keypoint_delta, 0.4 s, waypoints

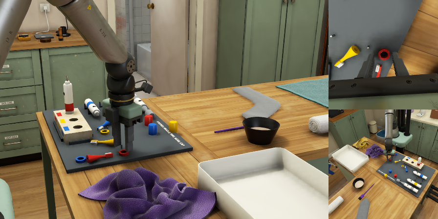R -113 481 1055, 0 100 0, 73 0 -69, 38. Base. Camera 524, 0 34 94, 100 0 0

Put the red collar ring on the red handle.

R500517500501501500501500500 B500500500
